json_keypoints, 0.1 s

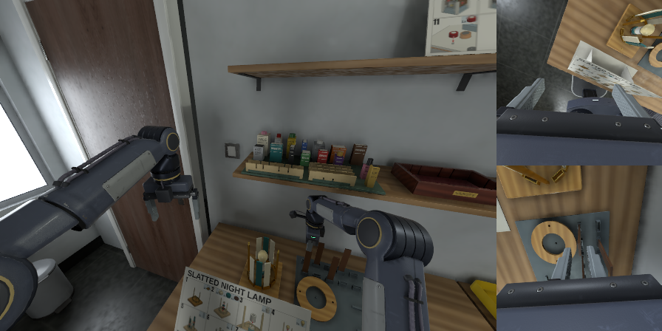R 572 -301 969, 0 0 -100, 93 -37 0, 24. L 456 185 1261, 0 0 -100, 0 -100 0, 110. Base. Camera 65 -5 1592, 91 -5 -41, -5 -100 0
{"right": {"points": [572.1, -300.8, 1088.5, 551.6, -292.4, 968.5, 592.4, -308.7, 968.5]}, "left": {"points": [456.2, 185.3, 1380.6, 456.1, 120.3, 1260.6, 456.1, 250.3, 1260.6]}, "base": [0.0, 0.0, 0.000]}

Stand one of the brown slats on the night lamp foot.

{"right": {"points": [570.3, -306.3, 1081.9, 549.8, -298.4, 961.8, 590.8, -314.1, 961.9]}, "left": {"points": [456.9, 185.0, 1380.3, 456.8, 120.1, 1260.3, 456.8, 250.1, 1260.3]}}
